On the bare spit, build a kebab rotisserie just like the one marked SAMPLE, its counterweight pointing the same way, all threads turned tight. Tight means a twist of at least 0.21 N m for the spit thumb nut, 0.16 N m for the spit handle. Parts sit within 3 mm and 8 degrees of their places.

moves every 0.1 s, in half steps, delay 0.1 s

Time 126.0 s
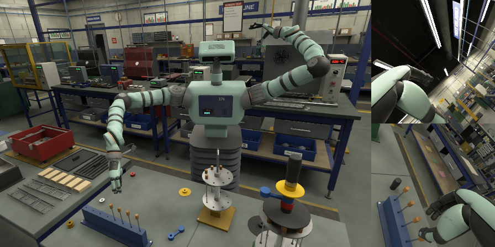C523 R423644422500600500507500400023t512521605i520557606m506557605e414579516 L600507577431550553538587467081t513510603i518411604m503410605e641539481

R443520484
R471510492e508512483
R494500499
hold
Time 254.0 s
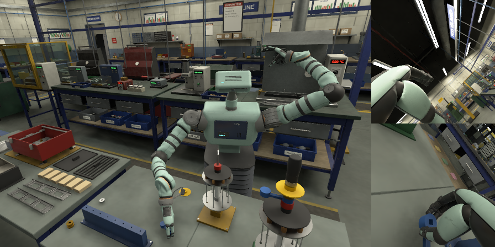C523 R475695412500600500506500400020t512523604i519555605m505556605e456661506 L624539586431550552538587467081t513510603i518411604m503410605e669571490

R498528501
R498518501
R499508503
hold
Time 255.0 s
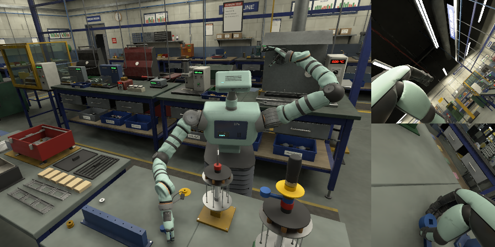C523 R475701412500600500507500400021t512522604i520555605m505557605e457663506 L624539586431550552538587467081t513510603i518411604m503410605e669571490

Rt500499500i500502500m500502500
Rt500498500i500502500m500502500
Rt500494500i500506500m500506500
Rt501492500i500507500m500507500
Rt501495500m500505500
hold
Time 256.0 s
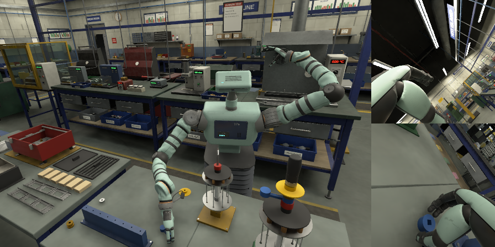C523 R475698412500600500506500400038t513514604i520564605m505565605e456662506 L624539586431550552538587467081t513510603i518411604m503410605e669571490

R494462506499526498500
R494472506498530501500
R491474505498528501500
R496484505500518500500
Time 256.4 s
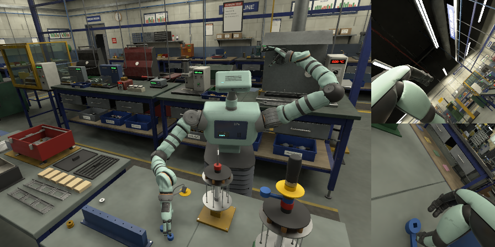C523 R474689413500600499489499401039t513513604i520565605m505565605e455660506 L624539586431550552538587467081t513510603i518411604m503410605e669571490

hold
hold
hold
R503520498
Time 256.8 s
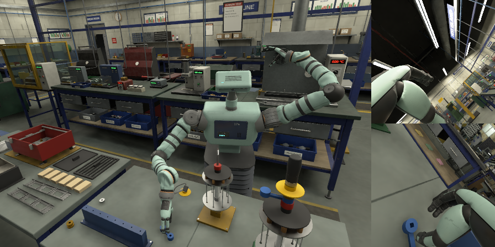C523 R473687413500600499481499402039t513513604i520565605m505565605e455660505 L624539586431550552538587467081t513510603i518411604m503410605e669571490

R507542496501500502500
R508546497
R505540497t500503500i500498500m500497500
R504534500500498500500t500505500i500495500m500495500
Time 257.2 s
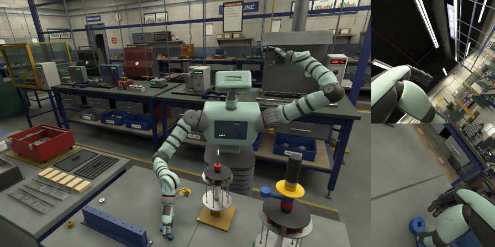C523 R474695412500600500481500402039t513513604i520565605m505565605e458663505 L624539586431550552538587467081t513510603i518411604m503410605e669571490

R501526502
R499512503t500504500i500496500m500495500
Rt500504500i500496500m500495500
R501498502t500504500i500496500m500495500
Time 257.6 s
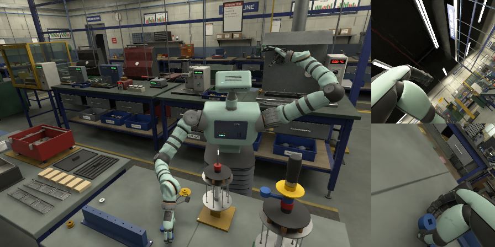C523 R475701412500600500481500402029t513518604i520560605m505560605e459665506 L624539586431550552538587467081t513510603i518411604m503410605e669571490

Rt500504500i500496500m500495500
Rt500499500i500496500m501500500
Ri500496500
Rt500502499i500501500m500498499
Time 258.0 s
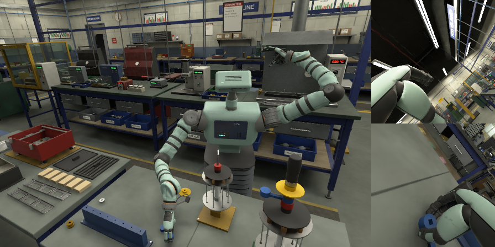C523 R475701412500600500481500402023t513520605i520556605m505557606e459665506 L624539586431550552538587467081t513510603i518411604m503410605e669571490

Rt501513497i499497499m499493498
Rt502522494i499493498m499489496
Rt502524492i499490497m500488495
Ri499490497m500487495
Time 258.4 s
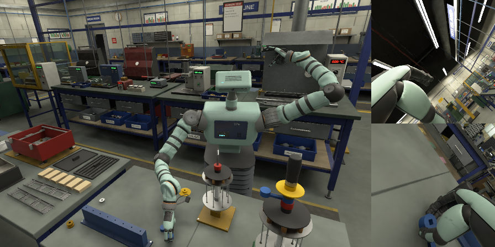C523 R475701412500600500481500402021t513522604i520555605m505556605e459665506 L624539586431550552538587467081t513510603i518411604m503410605e669571490

Rt502523492i498489497
R499492503
R499472503t501524491i498489496m499486494
R498446501t502525491
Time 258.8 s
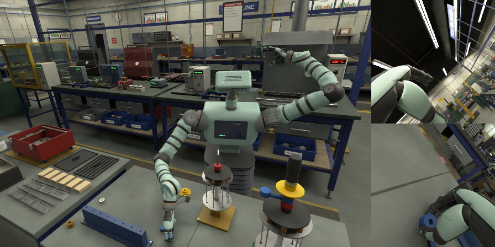C523 R475701412500600500481500402020t513523604i520555605m506556605e459665506 L624539586431550552538587467081t513510603i518411604m503410605e669571490

R498420501500498500500i499489496
R504400502500494500500t502526490e483458480
R515396509500492500500
R529400517502490499500
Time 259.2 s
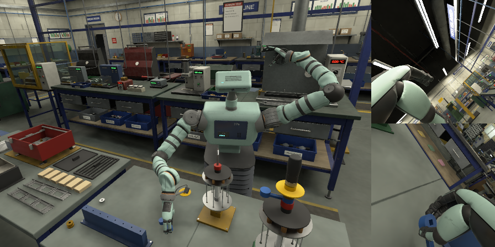C523 R475685412500600500483500401020t513522604i520554605m505555605e456659503 L624539586431550553538587467081t513510603i518411604m503410605e669571490

R541406524502488499500
R550408528500488500500
R554410530500490500500
R554410530503490501500
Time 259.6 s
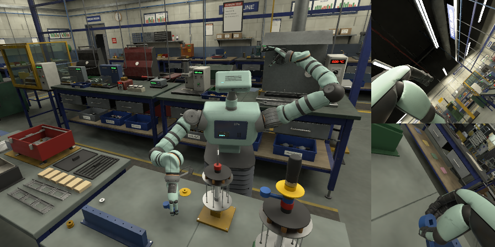C523 R483665416500600499491499400019t513522604i520554605m505555605e454651500 L624539586431550553538587467081t513510603i518411604m503410605e669571490

R554410530503490501500
R554410530502490499500
R552410531502490499500
R552410531500488500500
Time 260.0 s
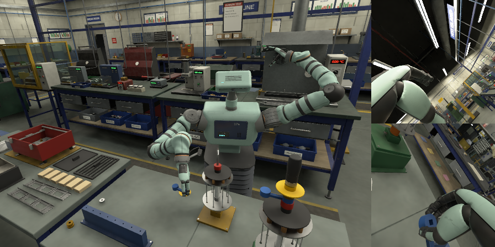C523 R495646423500600500499500400019t513522604i520554605m505555605e454641494 L624539586431550553538587467081t513510603i518411604m503410605e669571490

R555410532500488500500
R555410532502490499500e516430473
R555410532502490499500e522428475
R554410530502488499500e523424476
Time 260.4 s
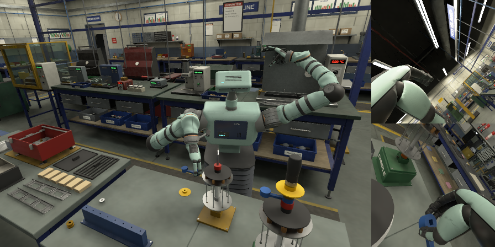C523 R507628429499600500507500400019t513522604i520554605m505555605e456625489 L624539586431550553538587467081t513510603i518411604m503410605e669571490

R552410531500488500500e526422481
R552412531500490500500e528426485
R552410531500490500500
R551418529502490499500
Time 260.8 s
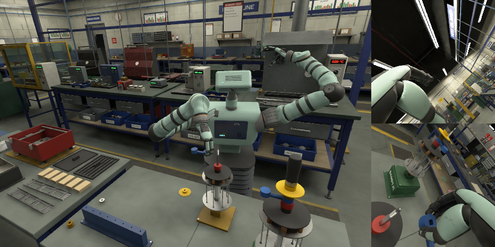C523 R518609435499600500515500401019t513522604i520554605m505555605e461608485 L624539586431550553538587467081t513510603i518411604m503410605e669571490

R542444526501490497500
R530482522499490498500
R515518512500490500500
R503538505500494500500e495544491
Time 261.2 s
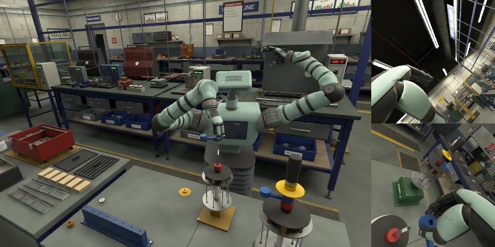C523 R528598441500600500523500403019t513522604i520554605m505555605e466597484 L624539586431550552538587467081t513510603i518411604m503410605e669571490

R498528504
R497508502500498500500
hold
R500496504
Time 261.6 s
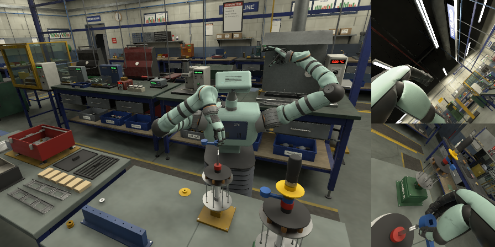C523 R528604441500600500526500403019t513522604i520554605m505555605e466603483 L624539585431550553538587467081t513510603i518411604m503410605e669571490

hold
hold
R499508503
R500520504500502500500
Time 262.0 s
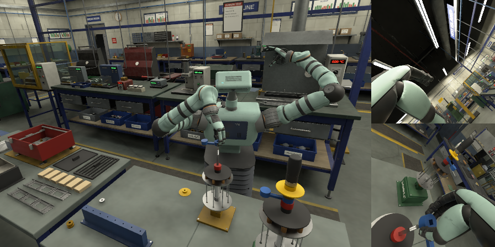C523 R529604441500600500526500403019t513522604i520554605m505555605e466603483 L624539586431550552538587467081t513510603i518411604m503410605e669571490

R499524506
R498524504
R499524503
R499524503
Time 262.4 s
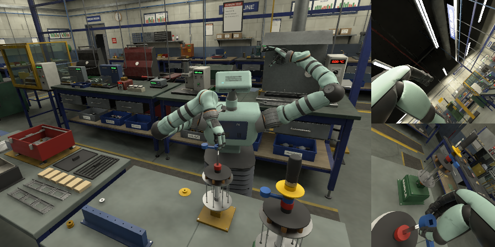C523 R529610441500600500525500403019t513522604i520554605m505555605e464607483 L624539586431550552538587467081t513510603i518411604m503410605e669571490

R500524504
R500522504e501528497
R500518504
R499514503
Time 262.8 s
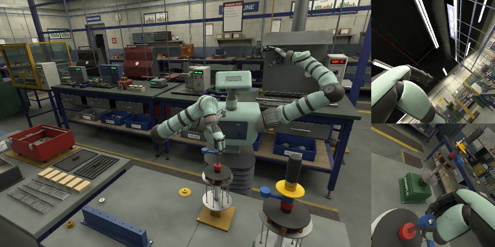C523 R529616441500600500525500403019t513523604i521554605m505556605e464612482 L624539586431550552538587467081t513510603i518411604m503410605e669571490

hold
R500500504
hold
hold
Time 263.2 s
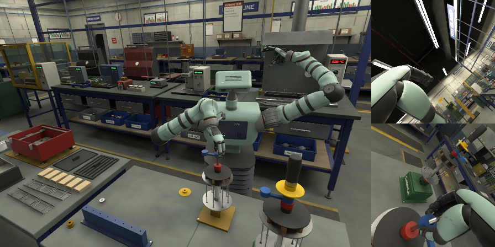C523 R529618441500600500525500403019t513523604i520554605m505556605e464614482 L624539586431550552538587467081t513510603i518411604m503410605e669571490

R499504503502500499500
R499512503501500494500
R498516504504500483500
R495520503506500475500
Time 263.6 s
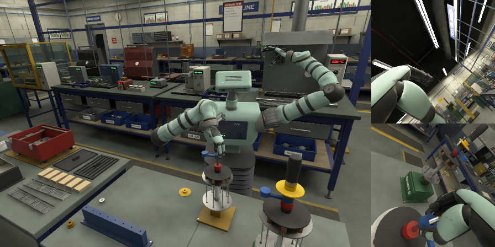C523 R529620441501600501525501403019t513523604i520554605m505556605e463616483 L624539586431550552538587467081t513510603i518411604m503410605e669571490

R495524503508500471500
R495524503508500471500e494568513
R497524502505500478500
R498524504503500489500t501525491i497488496m500485494
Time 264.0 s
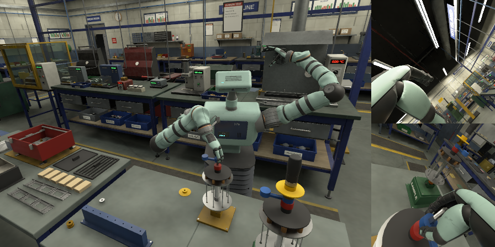C523 R529624441519598506525501403019t513523604i521555605m505556605e461628485 L624539586431550552538587467081t513510603i518411604m503410605e669571490

R499520503501500494500
R499516503
R500510504
hold
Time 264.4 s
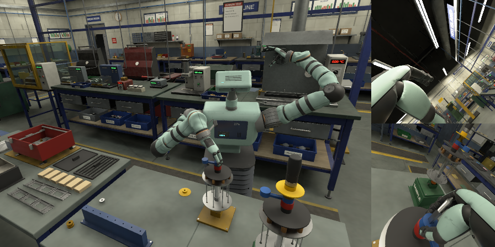C523 R529628441527596507525500403020t513523604i519555605m506556605e460634487 L624539586431550552538587467081t513510603i518411604m503410605e669571490

hold
Rt500519494i499491497m499489496
R499500503t500507498i500497499m500496499
Rt500499500i500501500m500501500
Rt500499500i500501500m500501500
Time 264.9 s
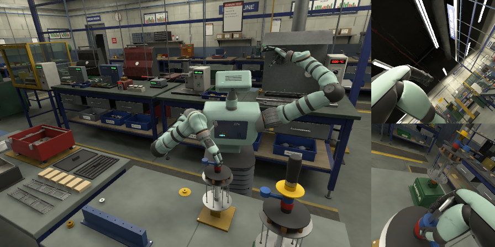C523 R529629441527596507525500403020t513522604i520555605m506556605e460634487 L624539586431550552538587467081t513510603i518411604m503410605e669571490

Rt500499500i500502500m500501500
Rt500498500i500502500m500502500
Rt500494500i500506500m500505500
R499496503t500492500i500507500m500508500
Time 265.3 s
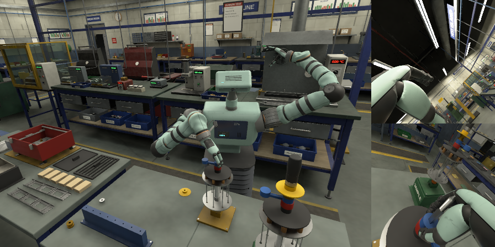C523 R529629441527596507525500403025t513520604i520558605m506559605e460634487 L624539586431550552538587467081t513510603i518411604m503410605e669571490

Rt500494500m499505500
Rt500497500
R498494504
R491478501i500501500
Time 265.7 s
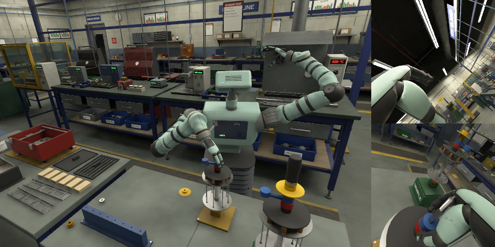C523 R529629441527596507525500403039t513513604i520564605m505565605e460634487 L624539586431550552538587467081t513510603i518411604m503410605e669571490

R482462497
R453456492t500501500e484478508
R422460487500502500500t499500500i500501500m500501500e474486519
R402476490499506503500e462494530
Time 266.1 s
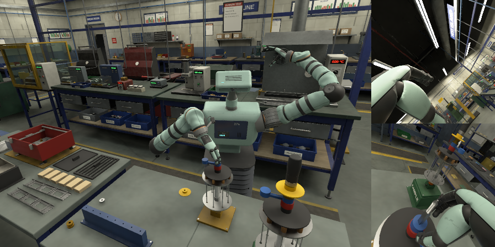C523 R524623440527596507525500403039t513513604i520565605m505565605e458630488 L624539586431550552538587467081t513510603i518411604m503410605e669571490

R394490495499510506500t500499500e456500539
R393496498499510506500e458504542
R393496498499510506500e463504542
R396498499499512506500e468506539
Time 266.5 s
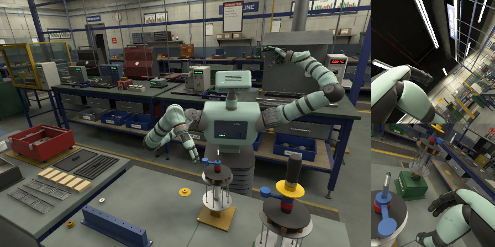C523 R501620438525597505519500402040t513513604i520566605m505566605e449629496 L624539586431550552538587467081t513510603i518411604m503410605e669571490

R400504498499512506500e473510536
R416522500499512506500e481520530
R434542501499512506500e489536528
R462566500501512506500e499554524
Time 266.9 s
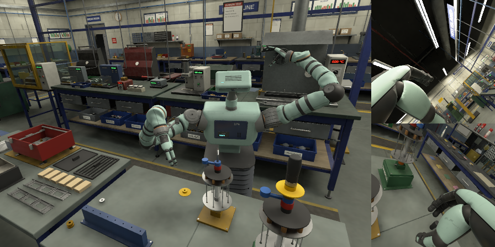C523 R482621437523597503512500401040t513512604i520566605m505566605e443632504 L624539586431550552538587467081t513510603i518411604m503410605e669571490

R485584502501512506500e506566522
R497578502500510504500
R501560502499506503500
R502530503499504503500
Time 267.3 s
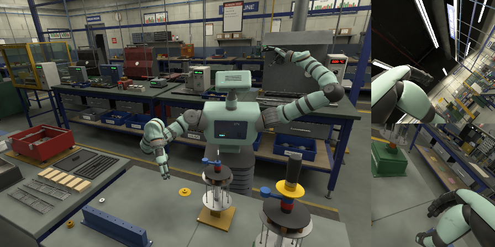C523 R474639437519598501502501400040t513512604i520566605m505566605e443645510 L624539586431550552538587467081t513510603i518411604m503410605e669571490

R502508503
R501498502
hold
hold
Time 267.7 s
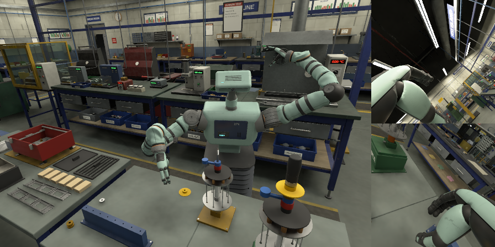C523 R474643437518598501501500400040t513512604i520566605m505566605e443648511 L624539586431550552538587467081t513510603i518411604m503410605e669571490

hold
B501496500
B503485500
B506471500
B509458499
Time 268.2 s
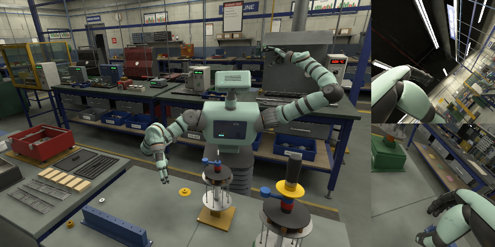C523 R472642437517599501501500400040t513512604i520566605m505566605e440648511 L622540586431549552537587467081t513510603i518411604m503410605e666571490

B511450499
B512446499
B511447499
B509455499
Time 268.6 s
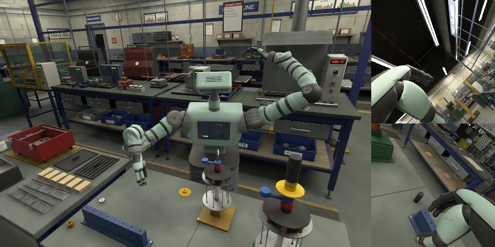C523 R446644436519598501500501400040t513512604i520566605m505566605e419648511 L595539585431550553538586467081t513510603i518411604m503410605e644571489

B507466499
B504480500
hold
hold
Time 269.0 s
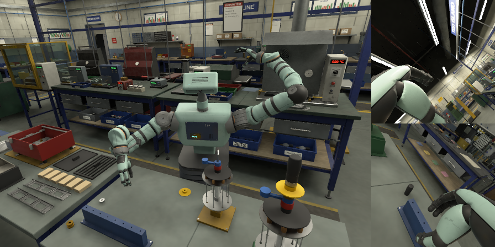C523 R433643437519598500500500400040t513512604i520566605m505566605e403648511 L582539585431550553538586467081t513510603i518411604m503410605e629571489

hold
hold
hold
hold
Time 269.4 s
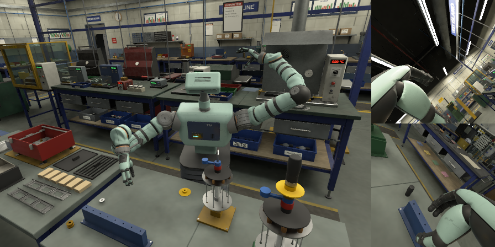C523 R434643437518598501500500400040t513512604i520566605m505566605e403648511 L585540585431550553538587467081t513510603i518411604m503410605e629571489

hold
hold
R482504502501504502500
R456514501499506503500
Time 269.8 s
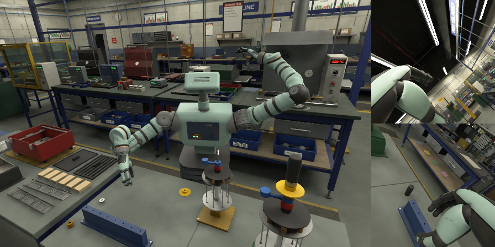C523 R433643436518598501500501400040t513512604i520566605m505566605e403648511 L584539585431550553538587467081t513510603i518411604m503410605e629571489

R432524500499510503500
R416532500500512504500e500522519
R410534499501512506500e503524517
R412532498501514506500e502518515
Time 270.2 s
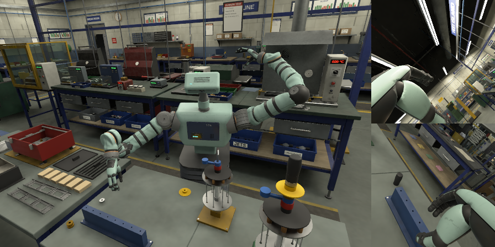C523 R418650436516599500492501400040t513512604i520566605m505566605e402651515 L584539585431550553538587467081t513510603i518411604m503410605e629571489

R412532498500514507500e501514513
R410534499500514507500e502512511
R410532499501514506500e503508505
R410532499503514508500e503504501
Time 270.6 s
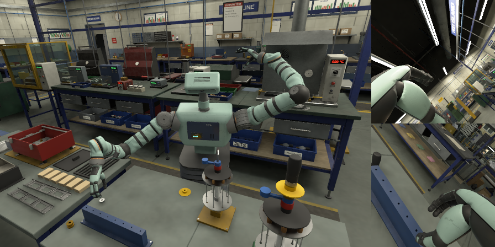C523 R397657435512599499482501402041t513512604i520566605m505566605e403654519 L584539585431550553538587467081t513510603i518411604m503410605e629571489

R410534499501514509500
R412534498500514507500
R410532499500514507500
R410530499500514507500
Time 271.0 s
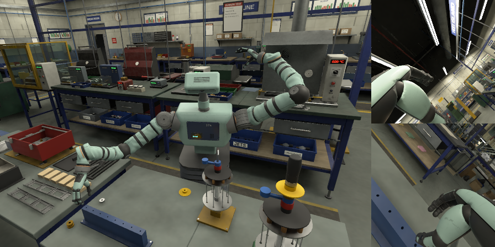C523 R377665434508600499472502404041t513512604i520566605m505566605e403654518 L584539585431550553538587467081t513510603i518411604m503410605e629571489

R412530498501514509500
R415534499501514509500
R431544498500514507500
R451556500500512507500
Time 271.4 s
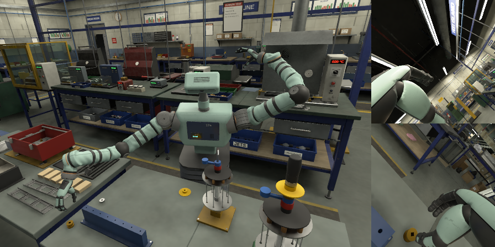C523 R358674434504600500463501407041t513512604i520566605m505566605e402650515 L584539585431550553538587467081t513510603i518411604m503410605e629571489

R475556501500510507500
R494548501500508507500
R501528502500506504500
hold
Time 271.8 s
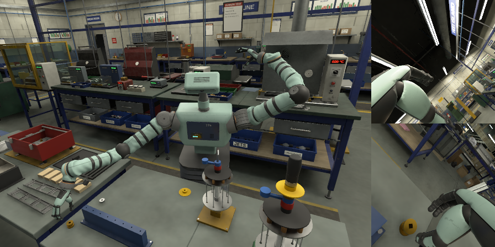C523 R353686434500600500456500410041t513512604i520566605m505566605e403651514 L584539585431550553538587467081t513510603i518411604m503410605e629571489

hold
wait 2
R503496501
hold
R503494501
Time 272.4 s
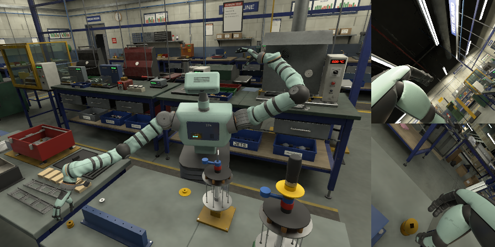C523 R353686433500600500456500410041t513512604i520566605m505566605e404652514 L584539585431550553538587467081t513510603i518411604m503410605e629571489

hold
hold
hold
R504520500
R508544497499500498500
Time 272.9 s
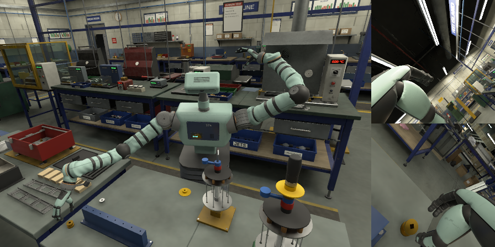C523 R353686433500600500456500410041t513512604i520566605m505566605e404652514 L584539585431550553538587467081t513510603i518411604m503410605e629571489

R508546497
R506540501t500503500i500498500m500497500
R504534502t500505500i500495500m500495500
R503526501t500505500m500495500
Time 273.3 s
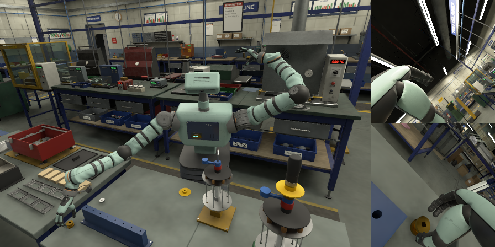C523 R354696432500600500456500410040t513513604i520565605m505565605e406655513 L584539585431550553538587467081t513510603i518411604m503410605e629571489

R503512501t500504500i500496500m500495500
R501502502t500504500i500496500m500495500
Rt500504500i500496500m500495500
Rt500504500i500496500m500495500
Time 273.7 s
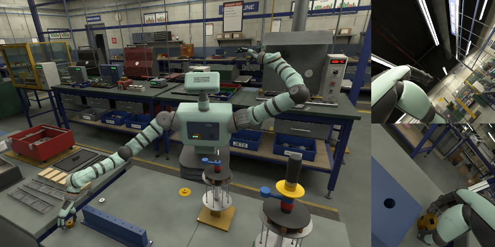C523 R355700432500600500456500410028t513518604i520560605m505559605e406655513 L584539585431550553538587467081t513510603i518411604m503410605e629571489

Rt500504500i500496500m500495500
Rt500504500i500496500m500499500
Rt500499500i500496500
Rt500502499i500501500m500498499
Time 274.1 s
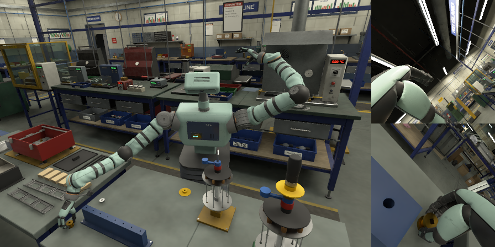C523 R354700432500600500456500410021t513521605i520555605m505555606e406655513 L584539585431550553538587467081t513510603i518411604m503410605e629571489

Rt500507499i500499500m500496499
Rt501512497i499497499m500494498
Rt501513497i499495499m500493498
Rt500510497i499495498
